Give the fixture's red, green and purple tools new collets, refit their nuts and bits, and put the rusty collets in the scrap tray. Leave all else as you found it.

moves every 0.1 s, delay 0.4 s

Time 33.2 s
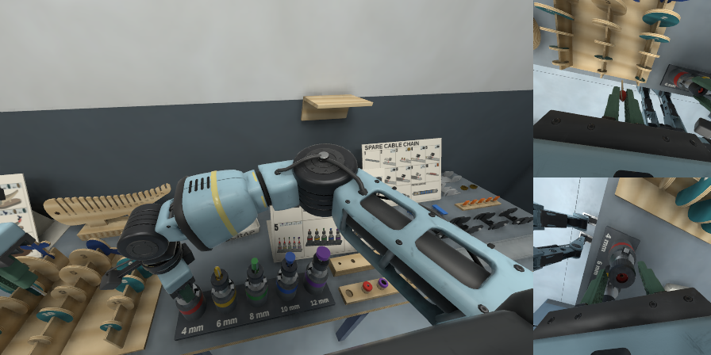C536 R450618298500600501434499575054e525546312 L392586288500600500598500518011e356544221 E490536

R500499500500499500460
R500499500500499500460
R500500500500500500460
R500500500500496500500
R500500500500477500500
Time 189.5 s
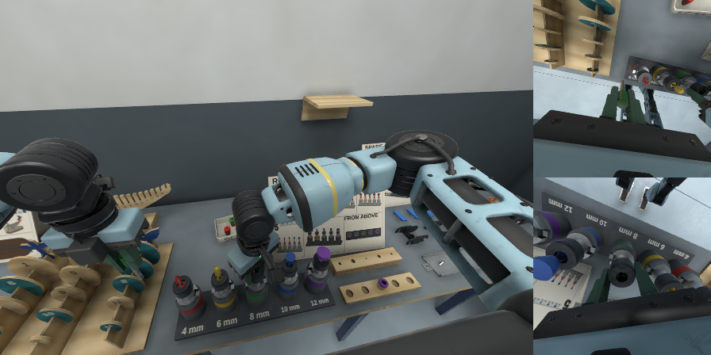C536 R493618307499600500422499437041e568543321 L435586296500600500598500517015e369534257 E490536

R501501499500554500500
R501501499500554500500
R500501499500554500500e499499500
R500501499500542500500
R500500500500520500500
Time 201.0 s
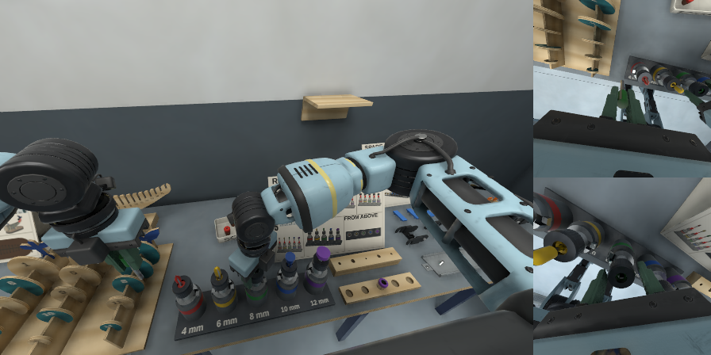C536 R494618307500600500550500587053e568542321 L435586296500600500598500517015e369534258 E490536

hold
R500500500500500500460
R500500500500500500460
R500500500500500500460
R500500500500500500490
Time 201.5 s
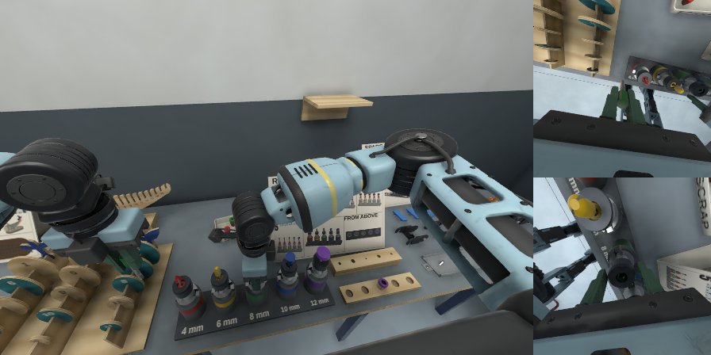C536 R494618307500600500492500600053e568542321 L435586296500600500598500517015e369534258 E490536

R500500500500504500490
R500500500500523500490
R500500500500543500500
R500500500500551500500e499498500
R500500501500553500500
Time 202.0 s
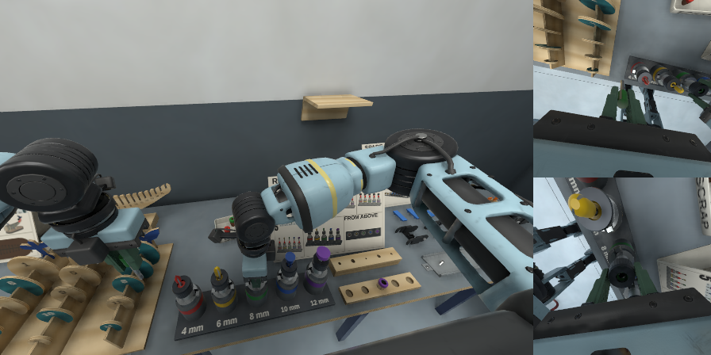C536 R494618307500600500493500600041e568542321 L435586296500600500598500517015e369534258 E490536

R500500501500553500500
R500500501500553500500
R500500501501553500500e500498499
R500500501501553500500
R500500501500554500500
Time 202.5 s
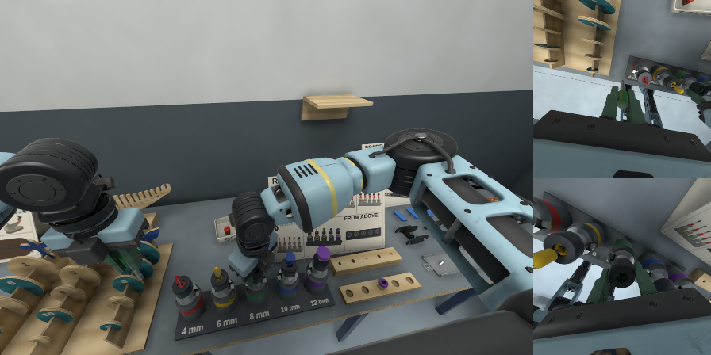C536 R494618306500600500570500572041e567542321 L435586296500600500598500517015e369534258 E490536

R501500501500554500500e500499501
R501500501500553500500
R501500501500553500500
R501500501501553500500e500498499
R501500501501553500500
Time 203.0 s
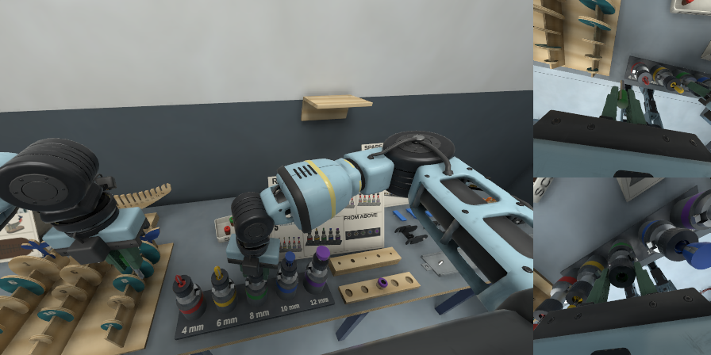C536 R493619307500600500598500478041e567543321 L435587297500600500598500517015e369534258 E490535

R501500501500553500500
R501500501500553500500e500499500
R501500501500553500500
R501500500500553500500
R501500500500554500500e500499500
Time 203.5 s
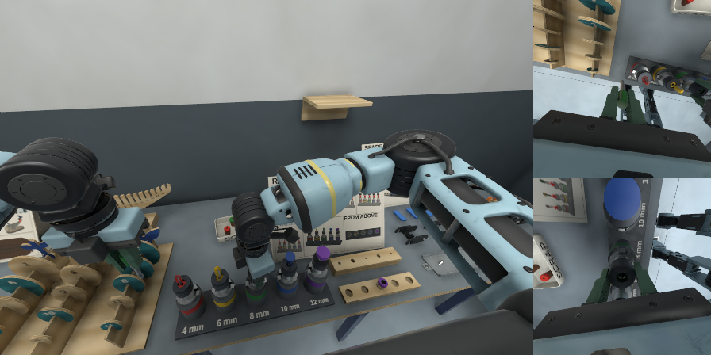C536 R493619307499600500533501406041e567543321 L435586296500600501598500517015e369534258 E490535

R501500500500554500500
R501500500500553500500
R501500500500553500500e500499500
R501500500500553500500
R501500500500553499500
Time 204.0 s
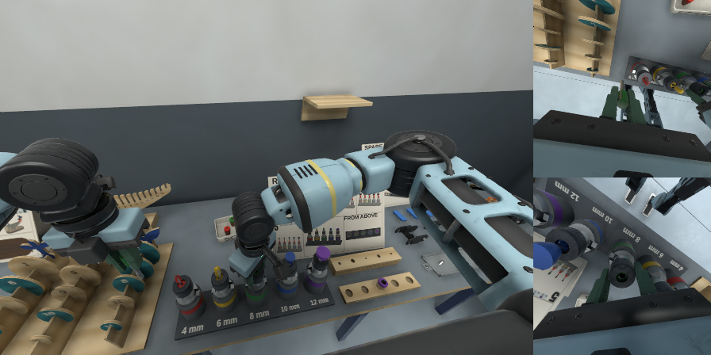C536 R493619307499600500436500423041e568543321 L435587296500600500598500517015e369534258 E490536

R501500500500553499500e499499500
R501500500500550500500
R501500500500532500500
hold
hold
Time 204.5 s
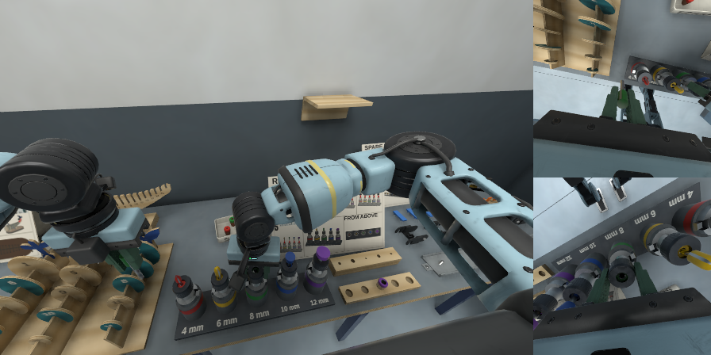C536 R493619307499600500401500513041e568543321 L435587296500600500598500517015e369534258 E490536

hold
R500500500500502500518
hold
hold
hold
R500497499500497500500
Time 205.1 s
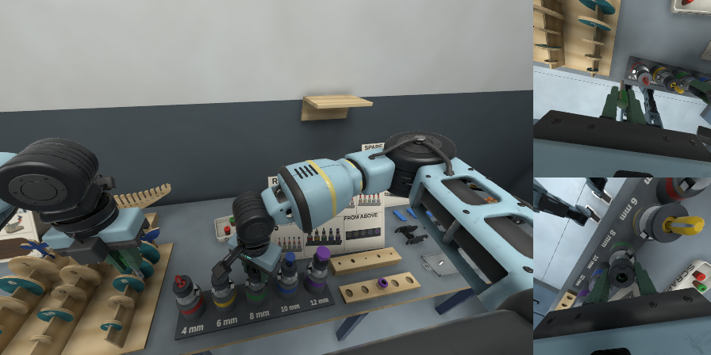C536 R494619307500600500412500547040e568543321 L435587296500600500598500517015e369534258 E490536

R500490499500491500500
R500485500500486500500
R500484500501483500500
R500481500500487500500e501487499 L506499501
R500477500500494500500e502484498 L516499503
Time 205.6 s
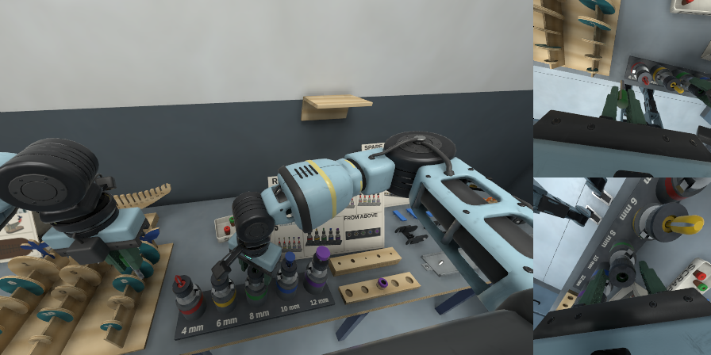C536 R494618307500600500412500547058e568543321 L435587296500600500598500517015e369534258 E490536

R508473501500497500500 L528498506
R521470503500498500500 L540497508
R535477506 L548498508e534489536
R546489508500498500500 L550497508e538488534
R551497508 L549496509e539489531
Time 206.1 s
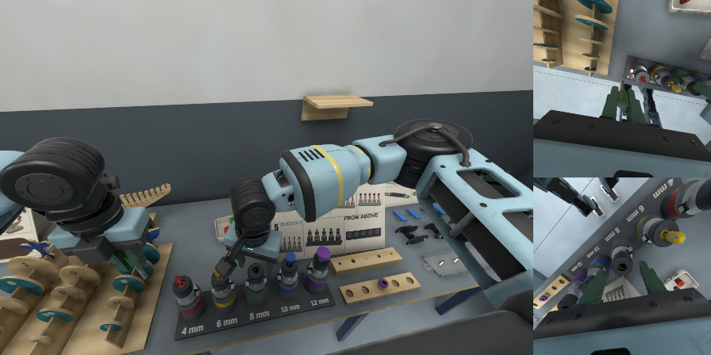C536 R494608307500600500403499526058e569537320 L438586297500600500598500517015e371533261 E490536

R551499508499498500500 L549497509
R551499508 L549499508
R552498509500498499500 L549498508501500499500
R552499509e547505470 L547504508
R551499508500498500500e545506466 L544515508
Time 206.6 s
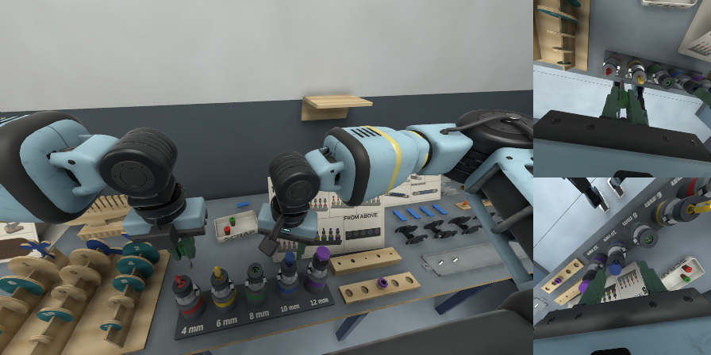C536 R513599310499600501403499522058e591533315 L463585302499600500598501517015e390528279 E490535

R551498508e542509464 L533522506
R551499509500499499500e538511463 L517524503
R551499509500498499500e533512462 L505518501
R550498509500498500500e529511461 L500507500
R551499508500499500500
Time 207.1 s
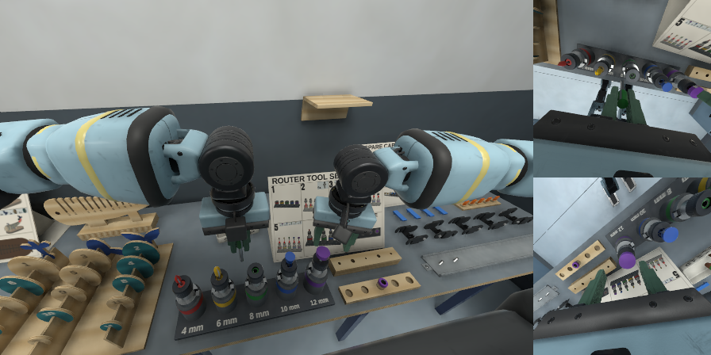C536 R542598316499600500402499519058e619537299 L489587306500600500598500518015e415527292 E490535

R551498508500498499500 L500500500
R546499508500498499500
R535499506
R521499504
R508500502 L500500500
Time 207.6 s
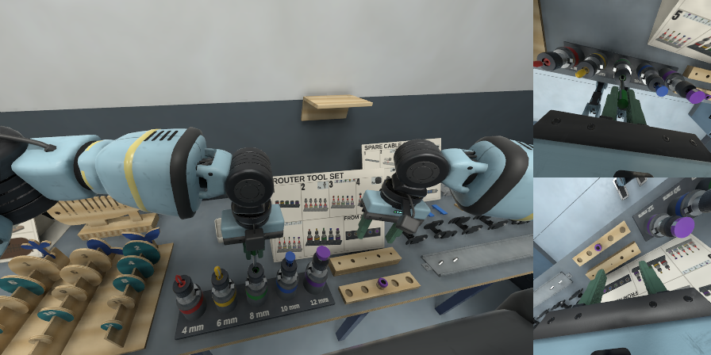C536 R571597321499600500401499516058e637544278 L494595307500600500598500518015e419531294 E490535

hold
R500500500
hold
L500504500
L500513500
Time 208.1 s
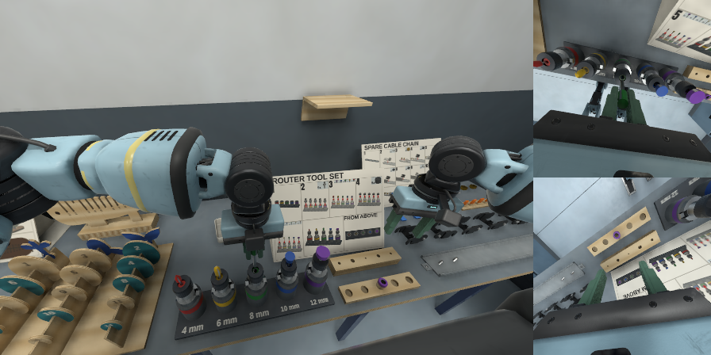C536 R587597324500600500401500514058e642547268 L494595307500600500598500518015e419531294 E490536

L500517500
L500515501
L500510500
hold
hold
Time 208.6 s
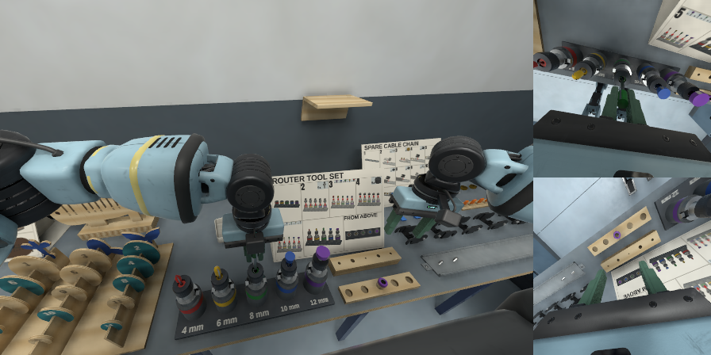C536 R587597324500600500401500514058e642547268 L494599307500600500598500518015e419533295 E490535

hold
hold
L500505500
L500510500
L500513500
L500514500e502504502
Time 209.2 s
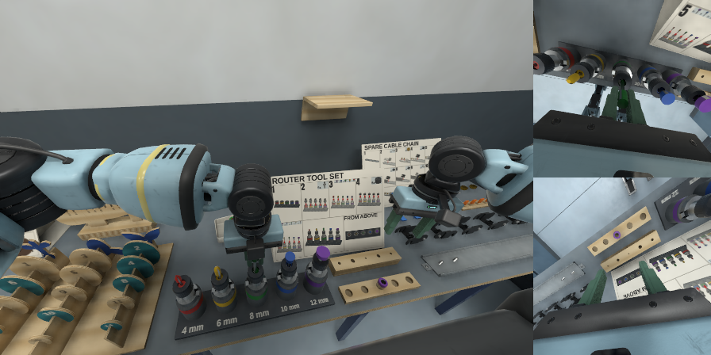C536 R587597324500600500401500514058e642547268 L494602307500600501598500518015e419535295 E490536

L500513500
L500510500
L500506500
hold
hold
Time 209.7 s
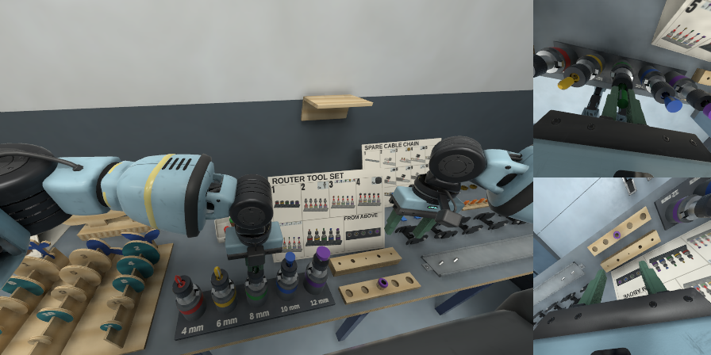C536 R587597323500600500401500514058e642547268 L494608307500600500598500518015e420538296 E490536

L500501500500500500517
hold
hold
hold
L500495500
L500487500
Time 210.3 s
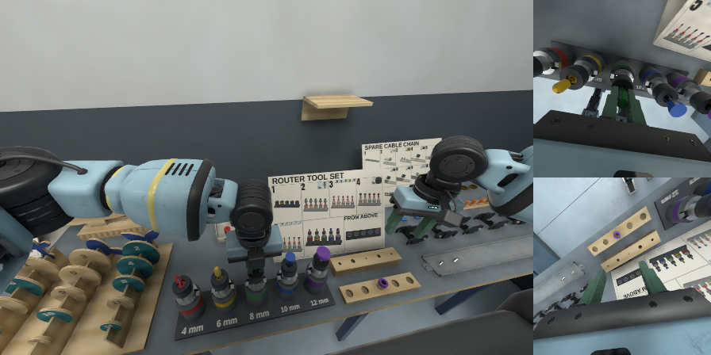C536 R587596323500600500401500514058e642547268 L494610307500600500598500518016e420539296 E490536

L500479500
L500475500
L505477501501503499520
L512483502503510498500
L521490504505514498500
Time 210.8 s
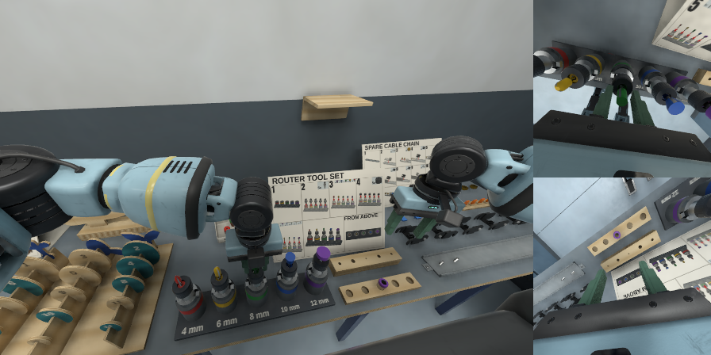C536 R587596323500600500401500514058e642547267 L494608307500600500598500518032e420538296 E490536

L527496506505515498500
L531499506505515498500e523499504
L532501506506515498500e524499503
L531501506506515498500e523501502
L531501505506515498500e523502502
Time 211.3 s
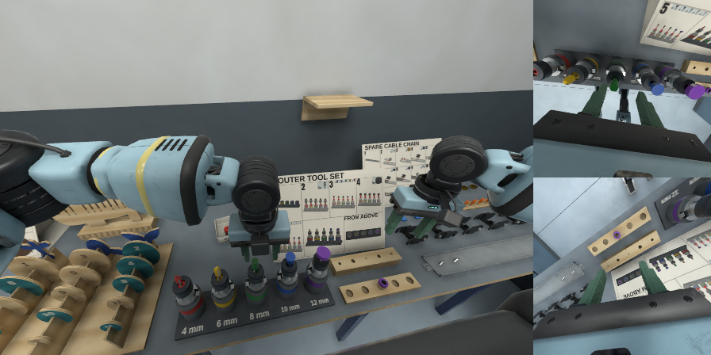C536 R587596323500600500401500514058e642547268 L499597308503600505600497505052e423533296 E490536

L531501505507515498500
L531501506507515499500
L531500506507515499500
L531501506507514499500
L529501505507513500500
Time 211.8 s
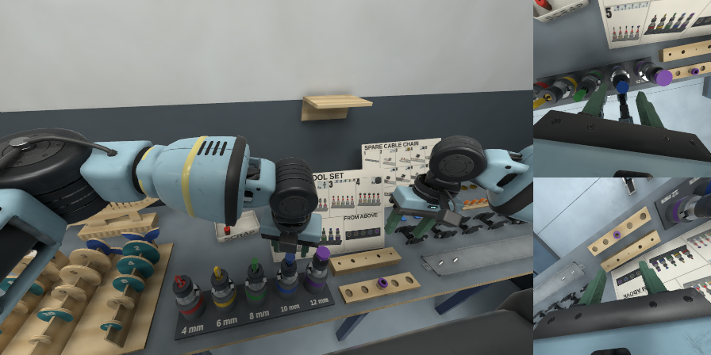C536 R587596323500600500401500514058e642547268 L516597312509599514597494476052e436534297 E490535

L525500505506512500500
L518500503504509500500
L508500501
hold
hold
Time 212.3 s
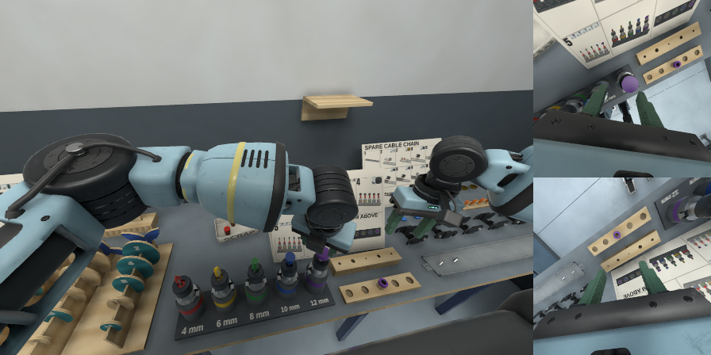C536 R587596323500600500401500514058e642547268 L533598315516596523586498450052e449535297 E490536

L500507501
L500515502e501504501
L500519501
L500520500
L500519500
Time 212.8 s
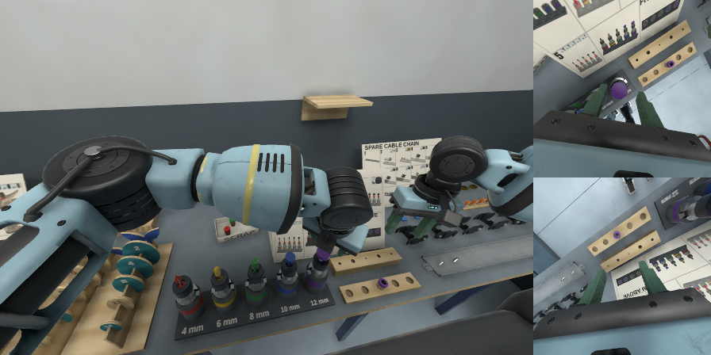C536 R587596323500600500401500514058e642547268 L538598316518595525582500443052e453536297 E490536

L500517500
L500509500
hold
hold
L500500500500500500460
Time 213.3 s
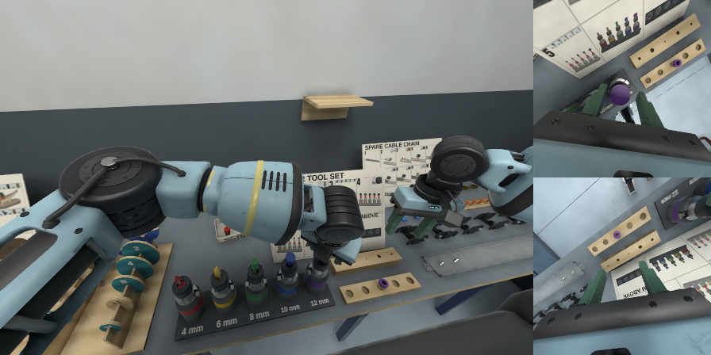C536 R587596323500600500401500514058e642547267 L538607316517595525582500443052e454540297 E490536

L500500500500500500460
L500500500500500500460
L500500500500500499467
L500499500
L501491500
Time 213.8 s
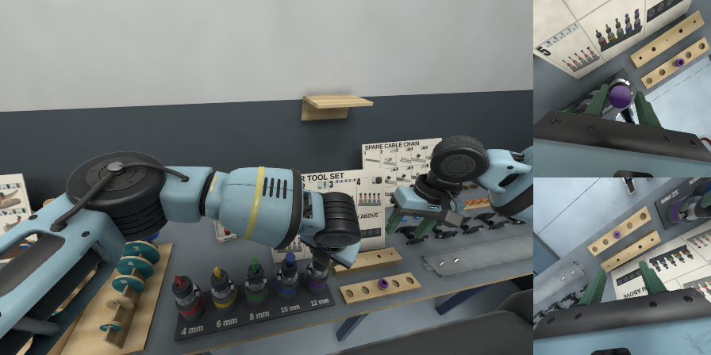C536 R587596323500600500401500514058e642547267 L538610316517595525582500443040e454542297 E490536

L501482500
L500475499
L500473499
L500475500e500484497
L500479500
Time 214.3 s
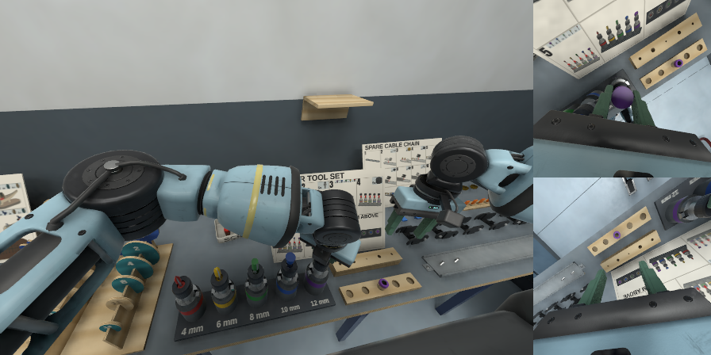C536 R587596323500600500401500514058e642547267 L538607316518595525582500443033e453541297 E490536

L500487500
hold
hold
hold
R490502498 L500490500
